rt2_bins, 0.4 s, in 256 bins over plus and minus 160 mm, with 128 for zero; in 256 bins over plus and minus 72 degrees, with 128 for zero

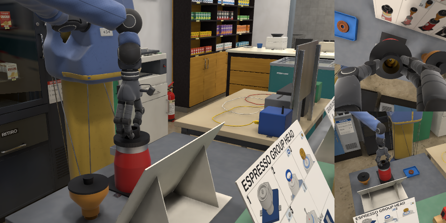R 727 -367 217, -1 0 -100, 40 -92 0, 46, tips 0 -35 176, 15 34 178, -15 34 178. Base. Camera 1568 -1037 588, -68 68 -28, 71 71 0

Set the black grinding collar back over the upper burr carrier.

0 128 128 123 128 128 90 202 128 128 128 128 128 128 128 128 127 128 128 128
